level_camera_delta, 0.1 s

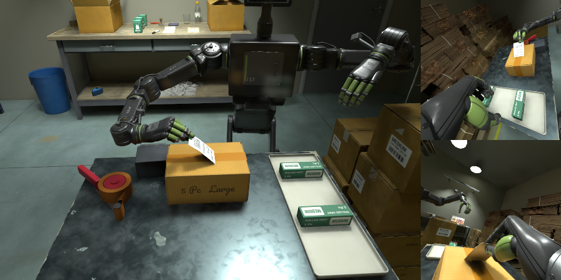R -67 482 803, 87 48 5, 47 -82 -32, 0, tips 13 38 124, 17 50 125, 6 44 70, -10 41 62, -22 39 56. L 442 381 868, -21 98 1, 70 14 70, 44, tips 15 -17 124, 21 -76 125, 4 -76 125, -13 -77 121, -28 -79 109. Base. Camera 680, 0 53 85, 100 0 0

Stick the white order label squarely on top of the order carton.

R501514501502501503500t501501500i500499499m500500499r500500500l501500501 L500500500500500500501t500500500i500500500m500500500r500500500l500500500 B500500500
